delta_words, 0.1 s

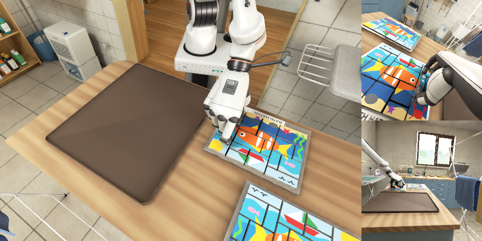R 163 505 356, 15 98 -9, -53 0 -85, 27, tips 23 33 156, 24 100 157, 9 64 89, -15 61 79, -31 60 72. Base. Camera 526, 0 78 63, 100 0 0

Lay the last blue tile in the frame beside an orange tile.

R down 2 away 1 tipaway 0 close 15t501512496i501489496m500499500r500500500l501500500 B500500500
